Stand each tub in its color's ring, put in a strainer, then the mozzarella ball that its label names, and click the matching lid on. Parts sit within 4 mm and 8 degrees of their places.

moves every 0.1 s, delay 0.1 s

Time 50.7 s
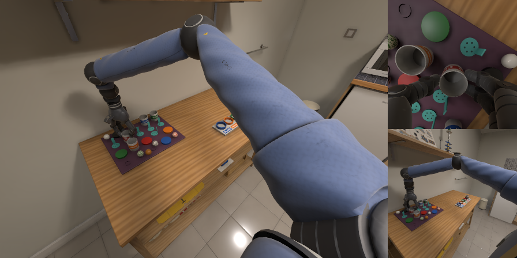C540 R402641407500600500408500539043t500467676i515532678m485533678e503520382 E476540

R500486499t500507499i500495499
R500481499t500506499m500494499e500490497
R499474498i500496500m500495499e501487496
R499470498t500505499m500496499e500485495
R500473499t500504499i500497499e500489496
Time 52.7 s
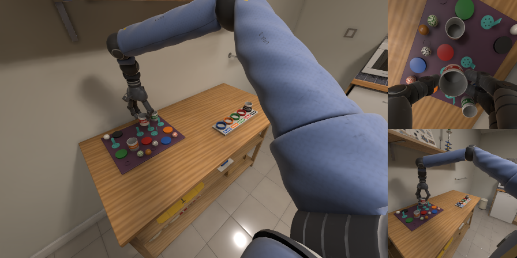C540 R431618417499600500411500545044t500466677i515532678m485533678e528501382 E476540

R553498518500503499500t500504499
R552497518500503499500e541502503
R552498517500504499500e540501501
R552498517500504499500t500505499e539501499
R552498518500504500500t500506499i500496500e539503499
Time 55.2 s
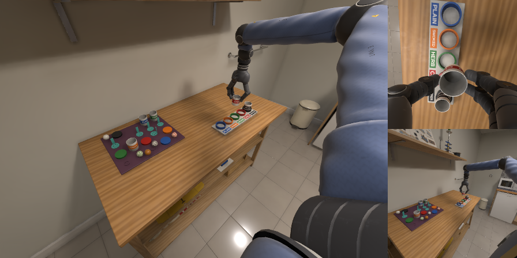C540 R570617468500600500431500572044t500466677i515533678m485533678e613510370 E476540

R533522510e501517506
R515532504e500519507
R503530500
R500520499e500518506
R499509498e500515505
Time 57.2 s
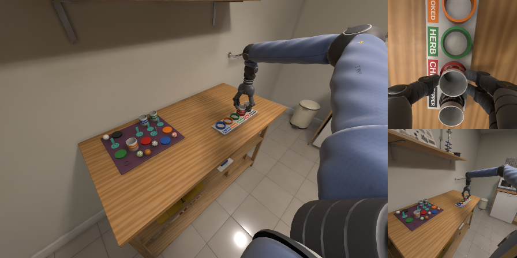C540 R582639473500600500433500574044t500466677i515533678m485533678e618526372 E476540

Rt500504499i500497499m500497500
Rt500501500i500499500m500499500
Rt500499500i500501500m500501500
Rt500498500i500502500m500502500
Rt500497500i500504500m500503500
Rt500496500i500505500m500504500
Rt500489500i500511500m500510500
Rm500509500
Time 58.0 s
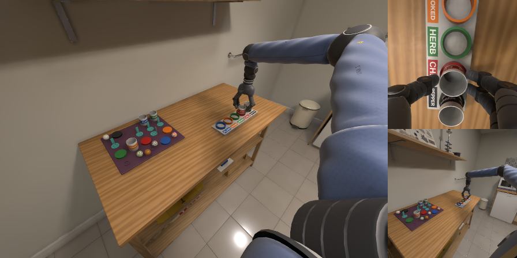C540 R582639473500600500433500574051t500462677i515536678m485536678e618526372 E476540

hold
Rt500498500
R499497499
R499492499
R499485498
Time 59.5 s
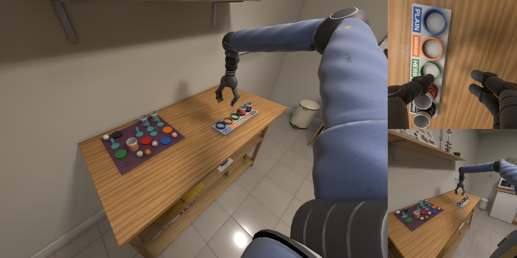C540 R548625470501600500426500567069t500453677i515545678m485545678e603517377 E476540

R444498493500495501500e467502513
R444499493500495501500e464502513
R443500493500495500500e462502512
R444499494500495500500e460503512
R443498494500494501500e459502511
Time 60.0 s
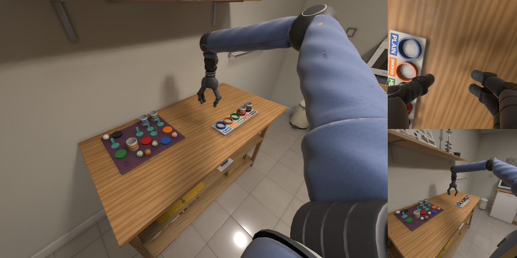C540 R516626466501600500419501559069t500453677i515545678m485545678e581515385 E476540

R444499494500494501500e460503509
R445499493500495501500e458504509
R444499493500495500500e455504507
R444498493501495500500e454506507
R443499493501495500500e453506505
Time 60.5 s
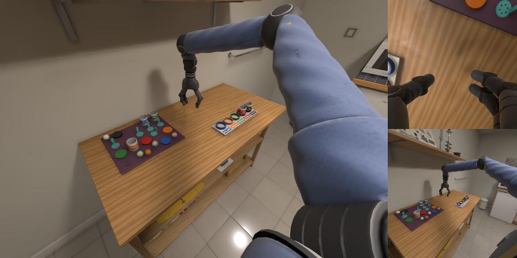C540 R487626464500600499414501551069t500453677i515545678m485545678e559515388 E476540

R444499493500495501500e452507504
R444499493500495501500e450506502
R444499493501495500500
R443499493501495500500
R443500493500495501500
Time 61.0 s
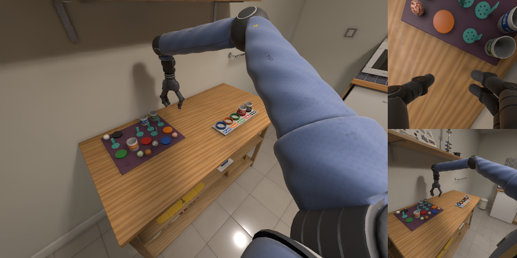C540 R461626461500600500410501544069t500453677i515545678m485545678e540516389 E476540

R445501494500495501500
R450505494501495500500e447512492
R456507494501496500500
R471509495501497500500
R483511496
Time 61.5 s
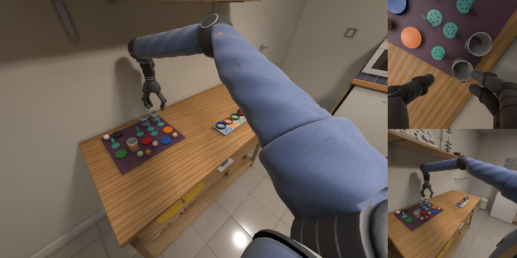C540 R434629458501600500407501536069t500453677i515545678m485545678e514521385 E476540

R494508498
hold
hold
hold
hold
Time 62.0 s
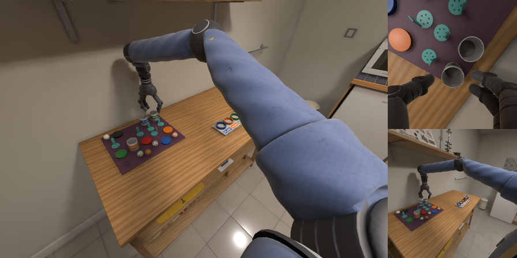C540 R429632458500600500406500534069t500453677i515545678m485545678e509524385 E476540

hold
hold
hold
R501498498
hold
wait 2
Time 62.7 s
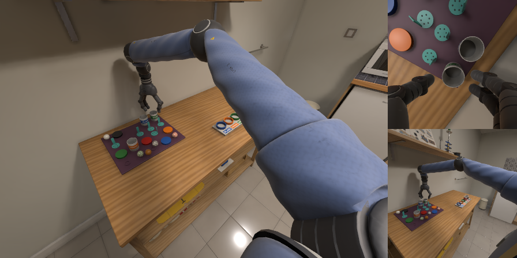C540 R430632458500600500406500534069t500453677i515545678m485545678e510524385 E476540

R500508499t500509500i500492500m500492500
R501518499t500512500i500488500m500488500
R501522499t500512500i500488500m500488500
R500518499t500504499i500498500m500497499
R500509498t500510498i500493499m500493499
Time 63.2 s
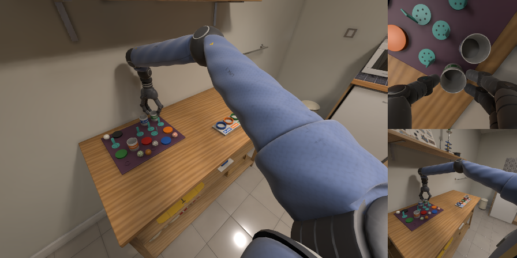C540 R430640458500600500406500534047t500465677i515534678m485534678e510529386 E476540

R500502498t500511497i500492498m500492498
Rt500511497i500491498m500491498
Rt500509498i500493499
Rt500507498i500494499m500493499
R499498498m500494499
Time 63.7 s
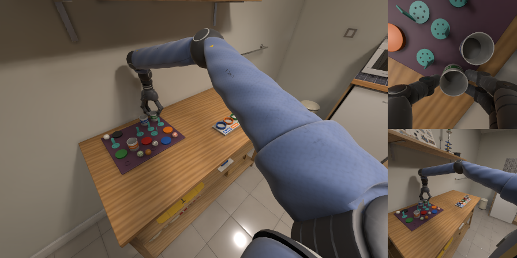C540 R430641458500600500406500534043t500467676i515533678m485533678e510529386 E476540

R499496498t500506499i500495499
R500492498
R500486499t500505499i500496499m500495499
R500480499
R500474498e493488495
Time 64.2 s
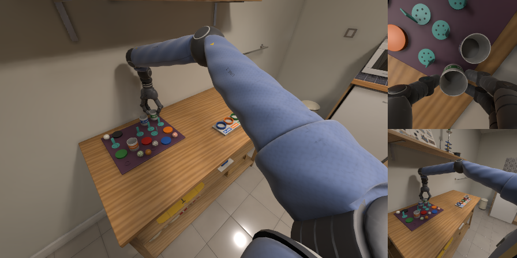C540 R430638458500600500406500534044t500467676i515533678m485533678e510528386 E476540

R500470498
R499473498t500505499i500497499m500496499
R499479499
R500488499
hold
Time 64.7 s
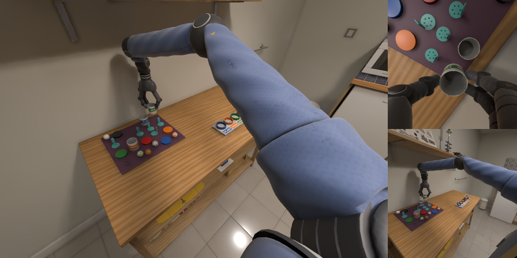C540 R429625458500600500406500534044t500467676i515533678m485533678e510520384 E476540

Rt500506498i500495499m500494499
hold
R501497498
R504490498
R510482499500501500500t500507499
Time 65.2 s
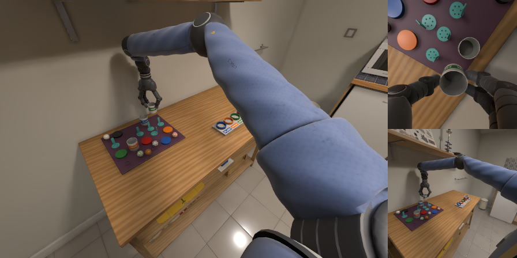C540 R430625458500600500406500534044t500467676i515533678m485533678e510519384 E476540

R525481499500502500500i500495499m500494499
R540486498500504500500
R552491499500505500500e548492508
R554494500499506500500e547494506
R553497499499506500500e547498505
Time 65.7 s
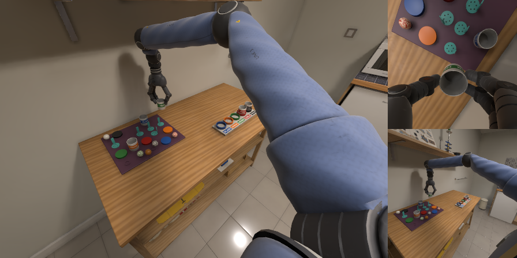C540 R448618459500600501408500540043t500467676i515533678m485533678e527513386 E476540

R554497500500506500500t500506499i500496500m500495499e548499504
R554497499500505500500t500505499e546500502
R554498499499505499500e544500499
R554498500499505499500e541503499
R553497500500506500500t500504499i500497499m500496499e541502498
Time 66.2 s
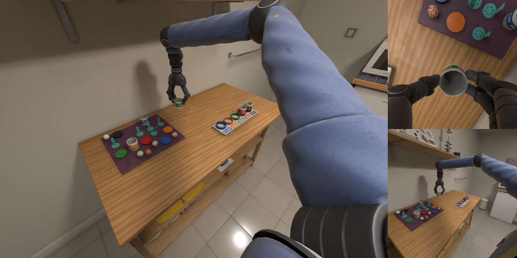C540 R479617459500600500413500550044t500467677i515533678m485533678e559510387 E476540

R554498499500506500500e543502496
R555497499500506499500e542503494
R554496499500505499500e539504494
R553497499499505500500e537505493
R554498500499505500500t500505499e537504491
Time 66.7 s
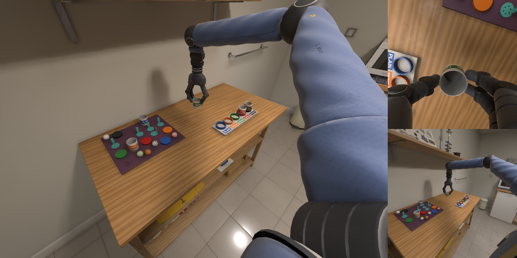C540 R505617459500600500418500558044t500466677i515533678m485533678e579510384 E476540

R555498500500506499500e536505490
R554497499500506499500e535506490
R554497499500506499500e534506489
R554497499500505499500e532506489
R554498499500505499500e531507488
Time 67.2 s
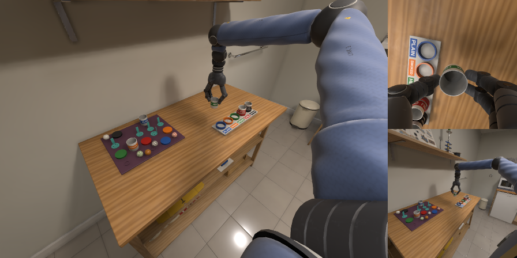C540 R534617460500600500425500566044t500467677i515533678m485533678e600512377 E476540

R554498500500506500500e530507488
R555499500500506500500e529508488
R554503499500506499500e527509488
R549510499500505499500
R532522499500503499500
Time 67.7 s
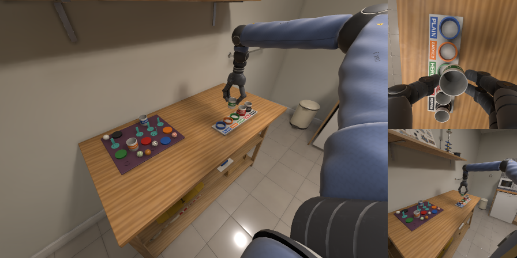C540 R562618461500600500432500573044t500467677i515533678m485533678e617515369 E476540

R515532499
R503529499
R500520498
R499509498
hold
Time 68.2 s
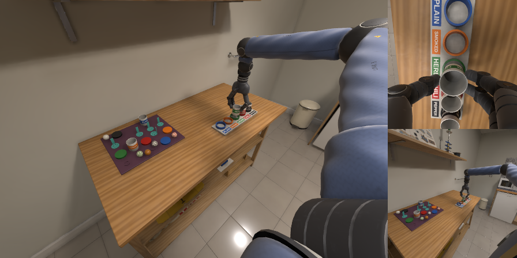C540 R569632460500600500433501574044t500467677i515533678m485533678e622522369 E476540

hold
hold
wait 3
R498498499
hold
hold
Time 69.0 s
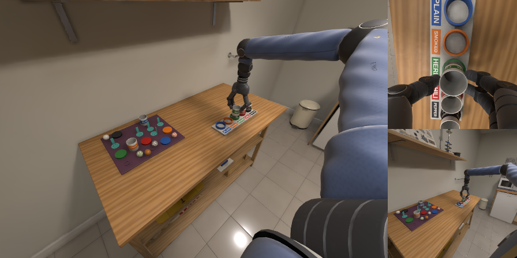C540 R568632461500600500433500574044t500467677i515533678m485533678e622522369 E476540

R500497498
hold
R500500498
R499505498e496502503
R499507499
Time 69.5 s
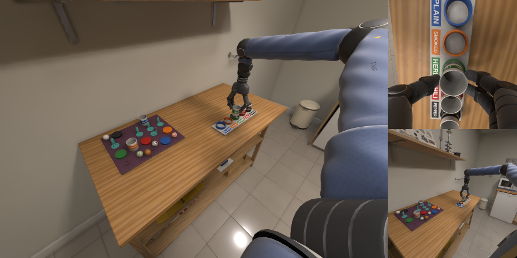C540 R568632461500600500433500574044t500467677i515533678m485533678e622523369 E476540

R499505499
R499506498
R500508498
R500509498
R499507499
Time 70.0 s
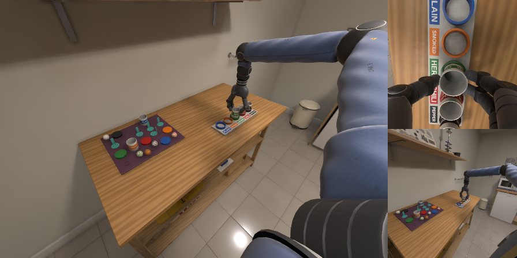C540 R568637461500600500433500574044t500467677i515533678m485533678e622524370 E476540

R499504499
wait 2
Rt500504499i500498500m500497500
Rt500501500i500499500m500499500
Rt500499500i500501500m500501500
Rt500498500i500502500m500502500
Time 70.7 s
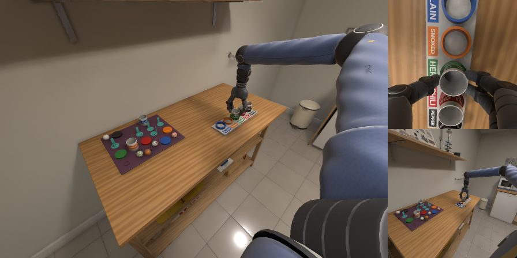C540 R568639461500600500433500574046t500465677i515534678m485534678e622525370 E476540

Rt500497500i500503500m500503500
Rt500496500i500504500m500504500
Rt500489500i500510500m500510500
R499497498t500490500
hold
hold
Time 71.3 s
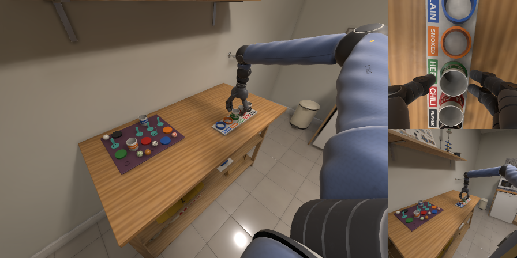C540 R568639460500600500433500574067t500454677i515544678m485544678e622525370 E476540

R499497499
R499493499
R499487499
R498475498
R494467496e497487498
